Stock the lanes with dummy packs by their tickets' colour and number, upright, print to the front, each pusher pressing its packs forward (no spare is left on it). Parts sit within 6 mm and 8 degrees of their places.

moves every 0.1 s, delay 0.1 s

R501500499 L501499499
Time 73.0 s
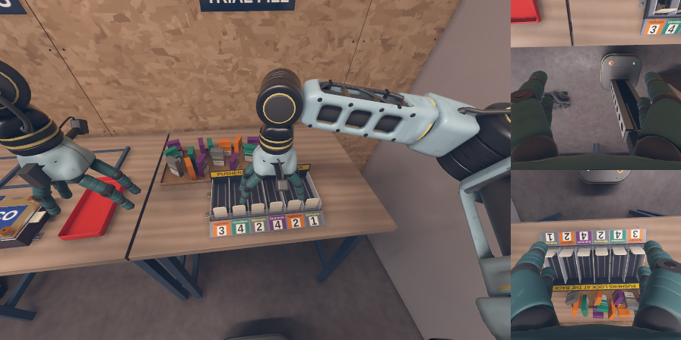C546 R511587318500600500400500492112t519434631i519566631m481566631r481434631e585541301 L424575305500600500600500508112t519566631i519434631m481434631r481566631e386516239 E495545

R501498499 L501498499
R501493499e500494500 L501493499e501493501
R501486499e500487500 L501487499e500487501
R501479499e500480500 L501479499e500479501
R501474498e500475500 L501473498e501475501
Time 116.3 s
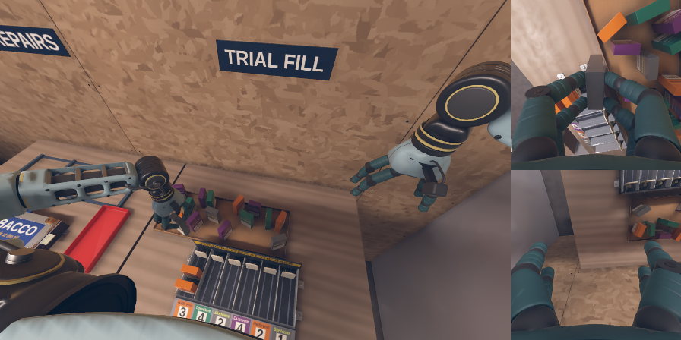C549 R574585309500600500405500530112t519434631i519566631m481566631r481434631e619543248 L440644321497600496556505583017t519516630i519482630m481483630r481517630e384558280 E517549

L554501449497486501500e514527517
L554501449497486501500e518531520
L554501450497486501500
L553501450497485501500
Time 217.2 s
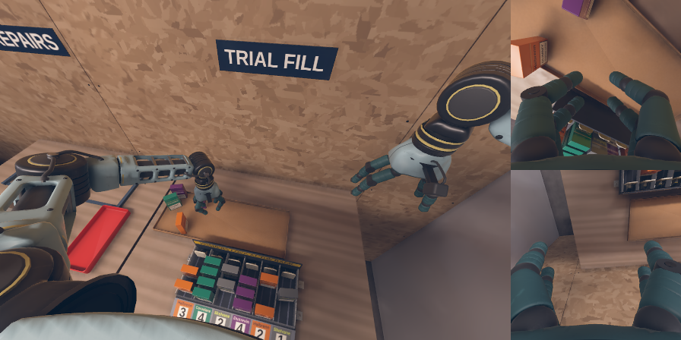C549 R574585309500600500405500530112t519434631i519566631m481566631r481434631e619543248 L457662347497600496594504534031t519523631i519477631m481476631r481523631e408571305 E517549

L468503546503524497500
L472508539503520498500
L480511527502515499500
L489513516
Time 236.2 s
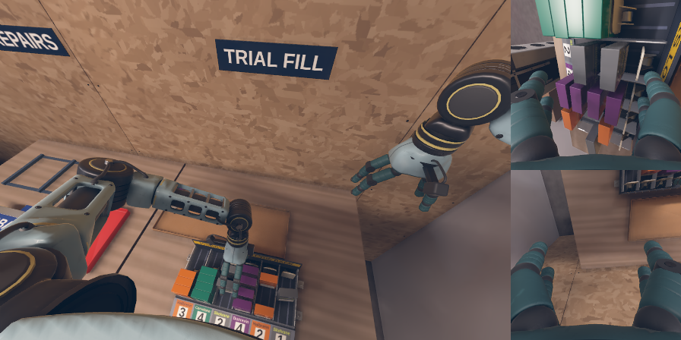C549 R573585309500600500405500530112t519434631i519566631m481566631r481434631e618543248 L487665288491592462519540590112t519566632i519434631m481434631r481566631e424581310 E517549

L501516492
L497511489
L496506487
L497502488
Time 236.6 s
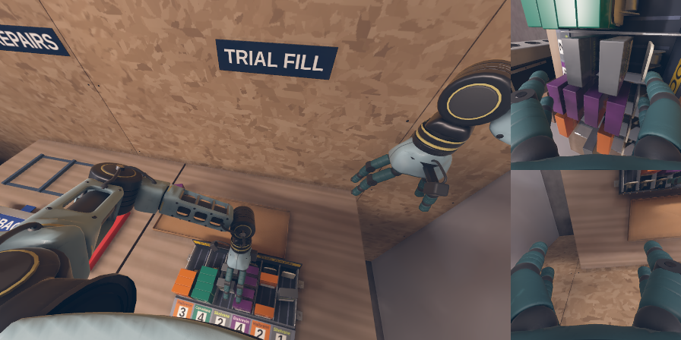C549 R573585309500600500405500530112t519434631i519566631m481566631r481434631e619543248 L488670286491592462520539590112t519567631i519434631m481434631r481567631e425583309 E517549

L498500490t500498500
L498496495r500496501
L500491500
L505483506r500499500
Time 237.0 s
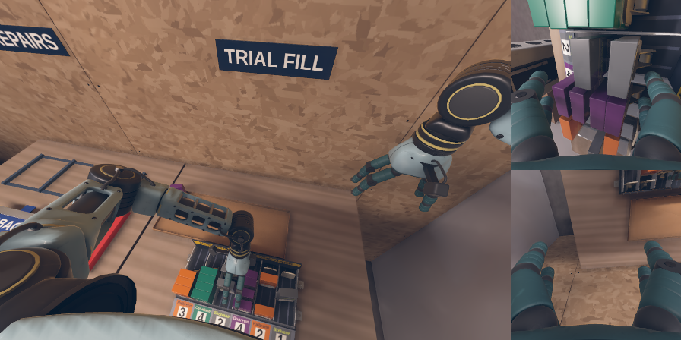C549 R573585309500600500405500530112t519434631i519566631m481566631r481434631e619543248 L487669283491592462520539590112t519566631i519434631m481434631r481566631e424583309 E517549

L513479508
L527480505
L540486499
L552492493
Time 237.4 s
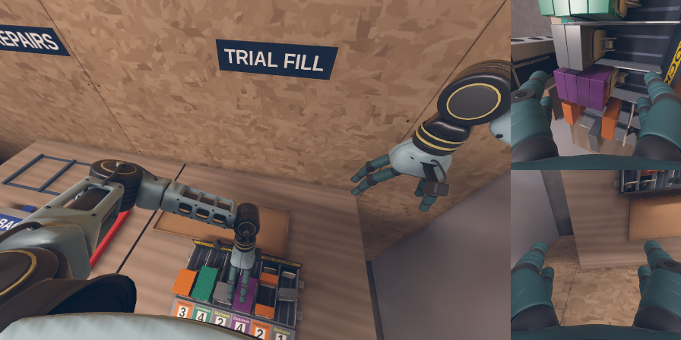C549 R574585309500600500405500530112t519434631i519566631m481566631r481434631e619543248 L493663285491592462520539590112t519566631i519434631m481434631r481565631e427582310 E517549

L558497489e555509504
L557501488
L551505489
L536512492
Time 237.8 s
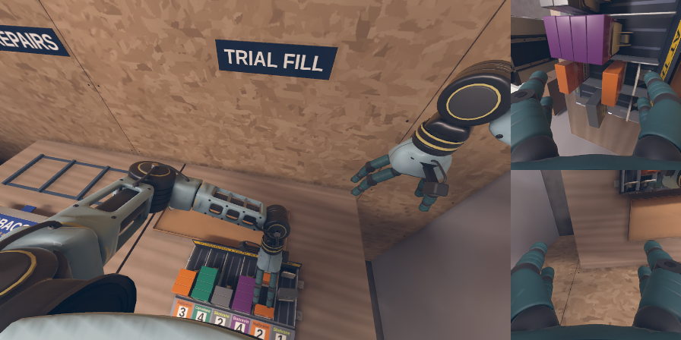C549 R573585309500600500405500530112t519434631i519566631m481566631r481434631e618543248 L512663282491592461520540590112t519566631i519434631m481434631r481565631e443585312 E517549

L521517494
L508519494
L500517492
L497511490
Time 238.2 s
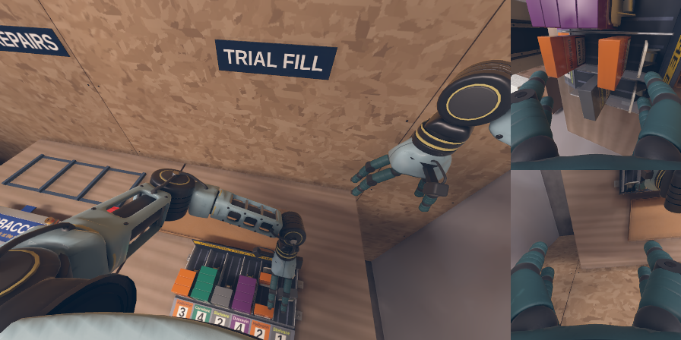C549 R573585309500600500405500530112t519434631i519566631m481566631r481434631e618543248 L519669280491592461519540590112t519566631i519434631m481434631r481565631e454589308 E517549

L496506488
L496502489
L497500490
L498497495t500498501
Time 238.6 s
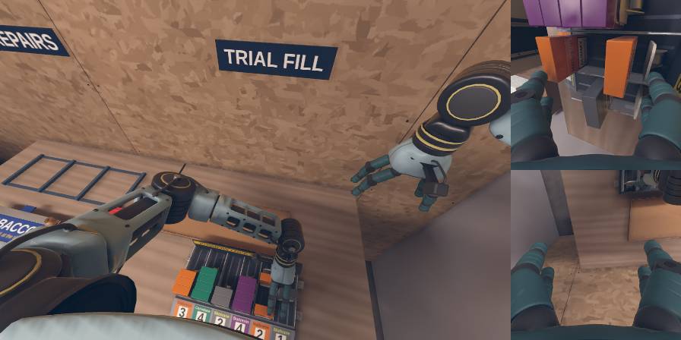C549 R573585308500600500405500530112t519434631i519566631m481566631r481434631e619543248 L519670277492592462520539590112t519567630i519434631m481434631r481569630e454590308 E517549

L499491500r500497502
L501482509r500499501
L502474516
L504466525
